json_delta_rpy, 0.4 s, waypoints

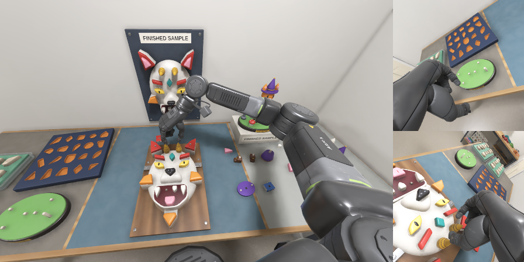R 468 -79 154, 1 0 -100, -6 100 0, 16, tips 15 25 124, 15 69 125, 6 43 75, -10 40 66, -21 39 59. L 273 419 225, 0 0 -100, -100 0 0, 24, tips 15 -20 124, 15 -74 125, 6 -44 74, -10 -40 66, -21 -39 59. Base. Camera 90 -28 549, 69 -27 -68, -35 -94 2

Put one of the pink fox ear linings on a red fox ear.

{"right": {"position": {"x": -62.4, "y": -143.8, "z": -15.2}, "rotation": {"roll": 0.0, "pitch": 0.4, "yaw": -7.9}, "thumb": {"thumb_x": 0.1, "thumb_y": 0.0, "thumb_z": -0.4}, "index": {"index_x": 0.0, "index_y": -0.2, "index_z": -0.1}, "middle": {"middle_x": -0.9, "middle_y": 0.0, "middle_z": -0.4}, "ring": {"ring_x": -0.4, "ring_y": 0.0, "ring_z": -0.1}, "little": {"little_x": 0.7, "little_y": 0.1, "little_z": -0.3}}, "left": {"position": {"x": 0.0, "y": 0.1, "z": -0.2}, "rotation": {"roll": 0.0, "pitch": 0.1, "yaw": 0.0}, "thumb": {"thumb_x": -0.3, "thumb_y": 0.0, "thumb_z": -0.1}, "index": {"index_x": 0.4, "index_y": 0.2, "index_z": 0.2}, "middle": {"middle_x": 0.0, "middle_y": -0.1, "middle_z": 0.7}, "ring": {"ring_x": -0.1, "ring_y": 0.0, "ring_z": -0.7}, "little": {"little_x": 0.7, "little_y": 0.5, "little_z": 0.1}}}
